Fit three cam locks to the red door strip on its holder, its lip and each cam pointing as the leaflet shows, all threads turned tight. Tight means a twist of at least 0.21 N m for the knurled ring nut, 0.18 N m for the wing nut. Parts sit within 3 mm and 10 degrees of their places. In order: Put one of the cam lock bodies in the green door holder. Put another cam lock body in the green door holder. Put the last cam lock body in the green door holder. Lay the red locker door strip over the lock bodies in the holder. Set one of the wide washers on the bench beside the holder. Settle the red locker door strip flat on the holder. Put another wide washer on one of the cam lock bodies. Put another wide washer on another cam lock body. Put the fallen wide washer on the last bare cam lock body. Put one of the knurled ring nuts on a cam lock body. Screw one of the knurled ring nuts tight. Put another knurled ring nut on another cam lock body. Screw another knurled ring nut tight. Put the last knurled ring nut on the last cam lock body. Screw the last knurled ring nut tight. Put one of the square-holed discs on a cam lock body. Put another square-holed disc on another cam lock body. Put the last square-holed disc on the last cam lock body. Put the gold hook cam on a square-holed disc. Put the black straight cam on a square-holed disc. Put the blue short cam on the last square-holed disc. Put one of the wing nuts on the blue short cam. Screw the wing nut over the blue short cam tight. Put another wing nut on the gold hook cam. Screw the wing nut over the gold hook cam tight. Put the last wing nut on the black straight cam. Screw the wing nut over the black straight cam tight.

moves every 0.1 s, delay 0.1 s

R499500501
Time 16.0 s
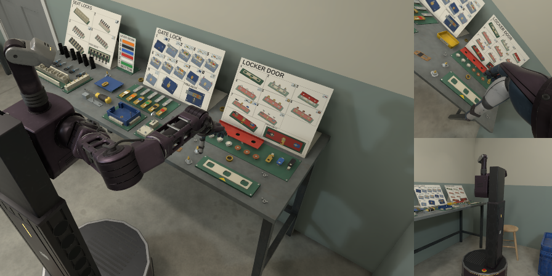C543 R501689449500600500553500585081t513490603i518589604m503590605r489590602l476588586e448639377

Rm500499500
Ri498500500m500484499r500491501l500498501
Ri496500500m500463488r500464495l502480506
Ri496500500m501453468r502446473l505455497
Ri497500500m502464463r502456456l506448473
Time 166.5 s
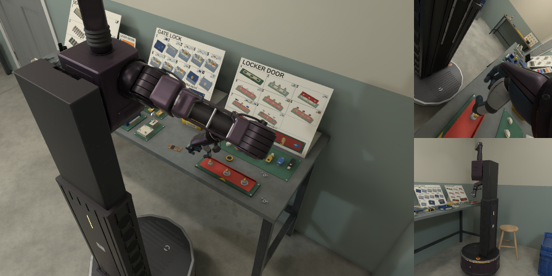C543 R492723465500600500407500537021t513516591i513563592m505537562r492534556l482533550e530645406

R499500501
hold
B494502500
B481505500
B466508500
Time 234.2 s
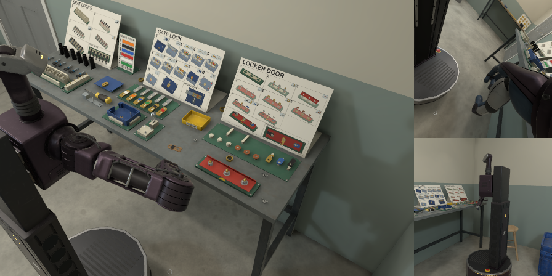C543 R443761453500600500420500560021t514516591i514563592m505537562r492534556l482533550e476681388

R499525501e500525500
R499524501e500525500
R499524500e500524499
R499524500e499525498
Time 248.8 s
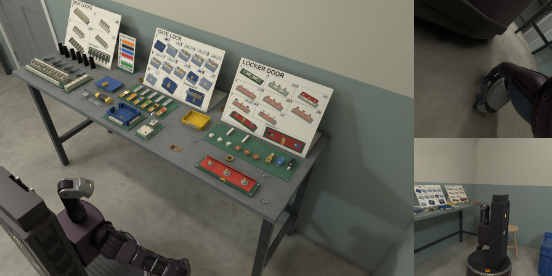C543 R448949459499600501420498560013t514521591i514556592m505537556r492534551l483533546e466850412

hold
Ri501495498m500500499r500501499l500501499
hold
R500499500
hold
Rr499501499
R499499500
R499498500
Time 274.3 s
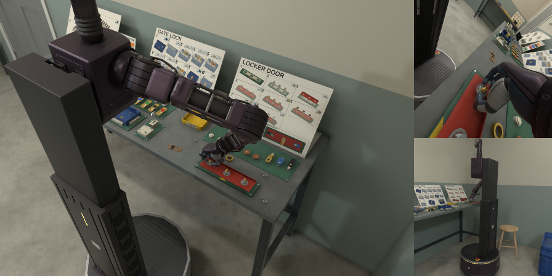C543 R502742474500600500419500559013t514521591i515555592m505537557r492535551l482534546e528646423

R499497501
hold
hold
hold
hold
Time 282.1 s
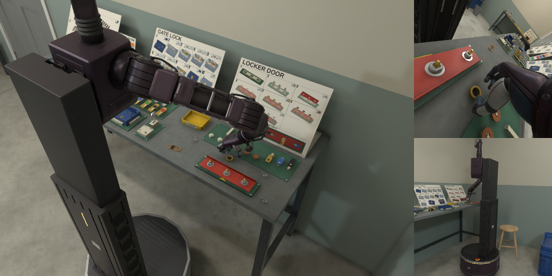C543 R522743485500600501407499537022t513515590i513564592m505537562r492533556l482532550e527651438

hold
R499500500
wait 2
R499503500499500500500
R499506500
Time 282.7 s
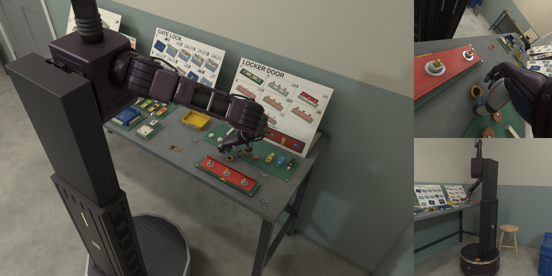C543 R522744485500600501407500537022t513515590i513564592m505537562r492533556l482532550e527652438

R499510500
R499511500
R499510500
R499507500
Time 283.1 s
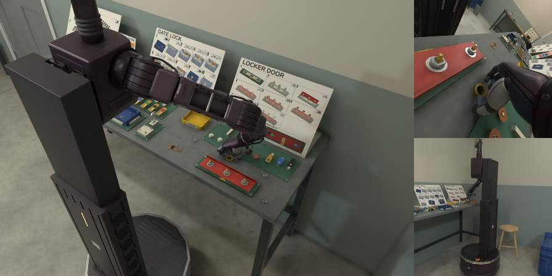C543 R522748485500600500407500537022t513515590i513564592m505537562r492533556l482532550e526655440

hold
hold
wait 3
Rt501504500i501495500
hold
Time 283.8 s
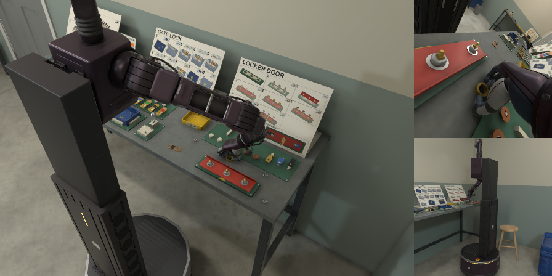C543 R522749485500600500407500537021t513516590i514563592m505537562r492533556l482532550e525656441

Rt501505500i501495500
Rt500503500i500495500
Ri500495500
Rt500498500i500499499
Rt500501499i501497498m500500499r500500498l500500499
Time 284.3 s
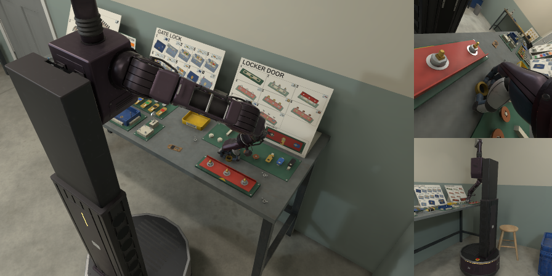C543 R522749485500600500407500537015t514519591i514557592m505536562r492533556l482532550e525656441

Rt500505498i501495497m500500497l500500498
Rt500506498r500500497l501500498
Rt501507498i501493498m500500497l501500498
Rm500500497r500500497l501500498
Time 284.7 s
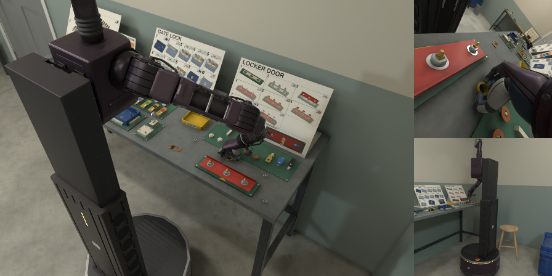C543 R522749485500600500407500537014t514520590i514557591m505537560r492533553l483532548e525656441

Rl500500498
Rt500506498m500500497r500500498l500500498
R499499500i501492497r500500498l500500498
R499494500
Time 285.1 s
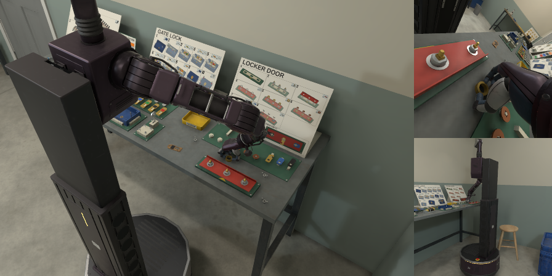C543 R522749485500600500407500537013t514521591i514557592m505537556r492533551l483533546e525656441

R499487500500499500500m500500498r500500498l500501498
R499479500500495500500
R498474499500488500500e508481499
R495474498499476500500m500501499r499501499l500501499
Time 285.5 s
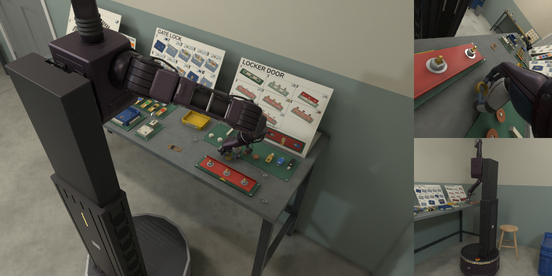C543 R522743485500600500405500533013t514521591i514557592m505537554r492533549l482533544e528651439

R492478496499466500500
R489484495500460500500
R487489493500458500500e502493517
R485492493500458500500m500500499r500501499l500501499e501494519
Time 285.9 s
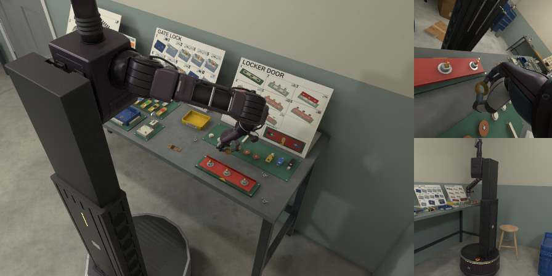C543 R519735483500600500401500487014t514521591i514557592m505538553r491534548l482534543e529646444

R485495492499458500500e500495519
R485497493499458500500e499493523
R485498493500458500500e499492523
R485499493500459500500e498493521
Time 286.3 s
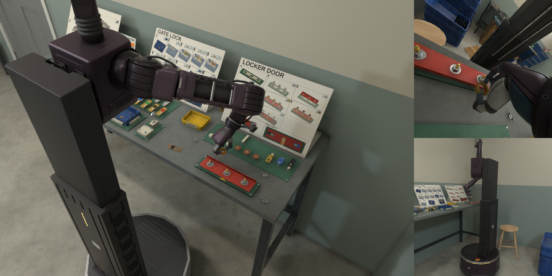C543 R513733480500600500429500429014t514521591i514557592m505538552r492535547l482535542e529644452

R485500492500459500500r500501500e497497518
R484500491499459499500e496499519
R483501491500459499500e495494525
R484502492500462500500e494495525
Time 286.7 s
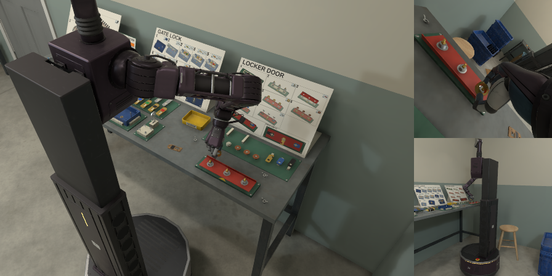C543 R508734477500600500472501404014t514521591i514557592m505538552r492536547l482535542e528642460

R486504492500466500500e493499521
R489508494499472500500
R492511496500479500500
R495512498500488500500
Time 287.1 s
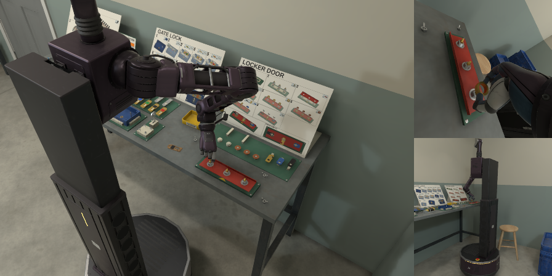C543 R503736474500600500517500401014t514521591i514557592m505538552r492536547l482535542e525643467

R497510499
R499506500
hold
hold
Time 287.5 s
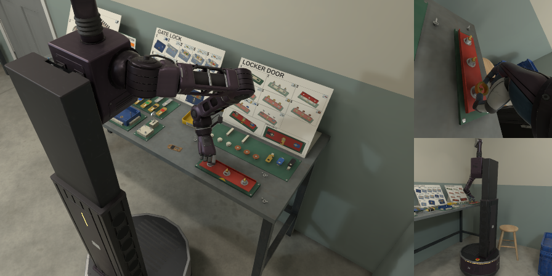C543 R503740474500600500524500403014t514521591i514557592m505538552r492536547l482535542e524645468

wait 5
R499501500
R499503500
R499504500499500499500
R499503500
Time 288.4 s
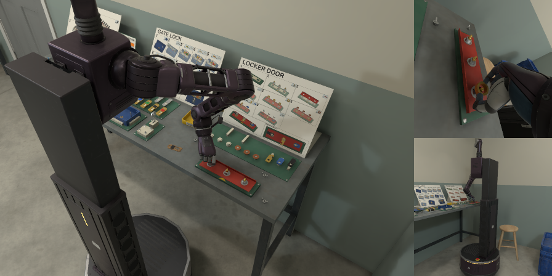C543 R503741474500600500523500403014t514521591i514557592m505538552r492536547l482535542e524646469

R499503500
R499503500
R499503500
R499503500
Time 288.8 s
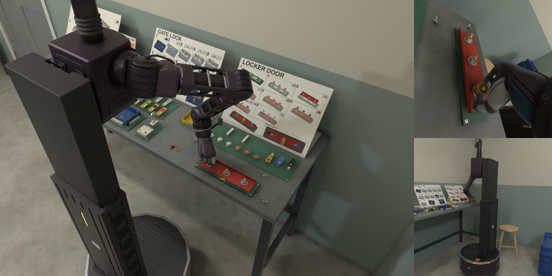C543 R503742474501600500523499403014t514521591i514557592m505538552r492536547l482535542e523647469

R499503500
R499503500
hold
hold
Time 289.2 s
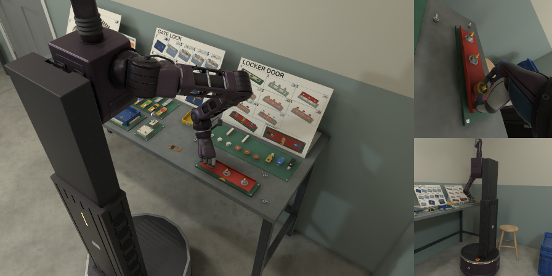C543 R503743474501600500523499403014t514521590i514557592m505538552r492536547l482535542e523648469

R499500500500506500500
R499500500500515500500
R499501500500533500500
R499501500500550500500
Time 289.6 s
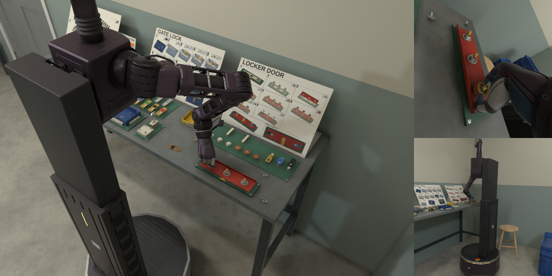C543 R502743474501600500510500400014t514521591i514557592m505538552r492536547l482535542e524648466

R500500500501560500500e510502469
R500500500500564500500
R499501500500563500500
R499501499500563500500e508500457
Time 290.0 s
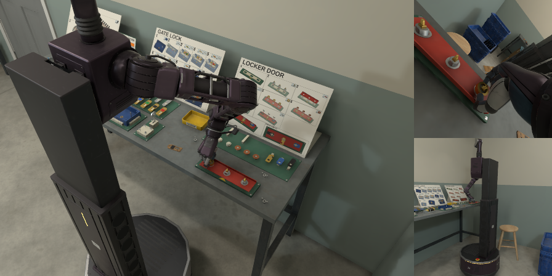C543 R503743474500600499434500425014t513521591i514557592m505538552r492536547l482535542e527649453

R499500499500563500500
R499500499500564500500
R499500499500564500500e501495452
R499500498501564500500
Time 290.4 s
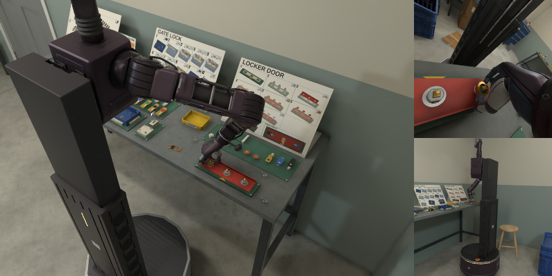C543 R503743475500600499400500501014t513521591i514557592m505538552r492536547l482535542e529648435

R499500498501563500500
R499500498500563500500e496493464
R499500499500563500500
R499500499500564500500e498496484
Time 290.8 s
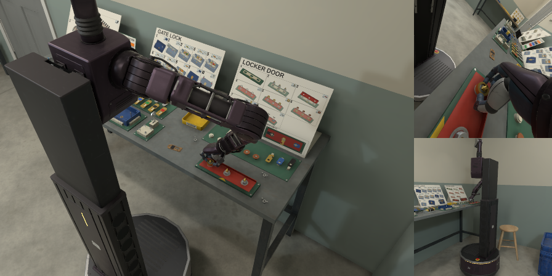C543 R503743474500600499436500577014t513521590i514557592m505538552r492536547l482535542e528645421

R498500499501564500500
R498500499500564500500
R498500499500563500500
R498500499500559500500
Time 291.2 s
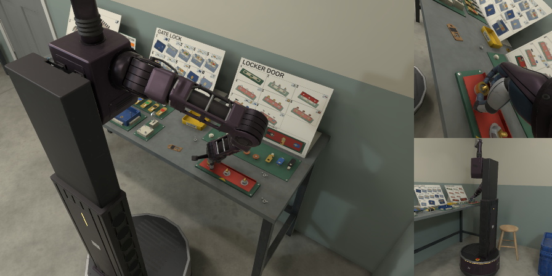C543 R503744474499600500518500598014t513521590i514557592m505538552r492536547l482535542e525649418

R498500498500539500500
R498500498500518500500
R498500499
hold
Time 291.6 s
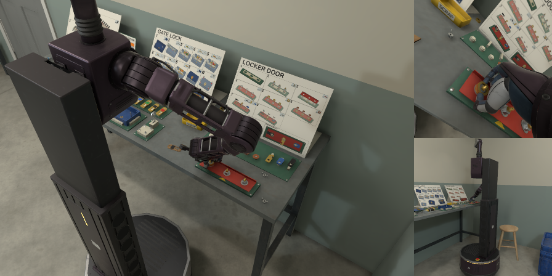C543 R503743474499600501560500580014t514521590i514557592m505538552r492536547l482535542e523653419

hold
R499499499499495500500t500503499i501496499
R499497500499486500500t500499500i500499500
R499497501500467500500t500498500i500502500e507481496
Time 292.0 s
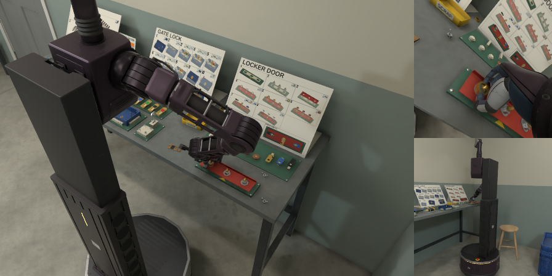C543 R503743474499600500557500582014t514521590i514558592m505538552r492536547l482535542e524652419

R499497502501449500500t500497500i500503500
R499498501500439500500
R498499501500436500500
R499499501500435500500i500500499m500499504r500498502l500499501
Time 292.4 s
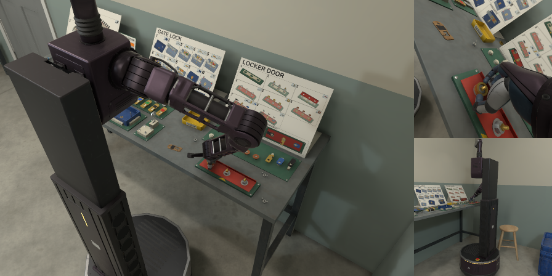C543 R503743474500600500492500600018t514518591i514560592m505538552r492536547l482535542e527644419

R498499501499434500500t500501500m500498506r500498505l500498504
R499499500499435500500m500499507r500498505l500499503e504505525
R498499501499436500500m500500505r500500503l501499505
R498499501500435500500m500501504r500500502e503507542
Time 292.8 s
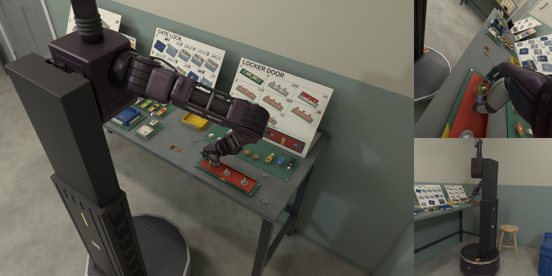C543 R503743474500600500417500556017t514519591i514560591m505536559r492533552l482534546e529645428

R498500501500435500500r500500502l500499503
R498500501499435500500e499504550
R498500500499435500500r500500502l500500501
R498499500499435499500e494501549
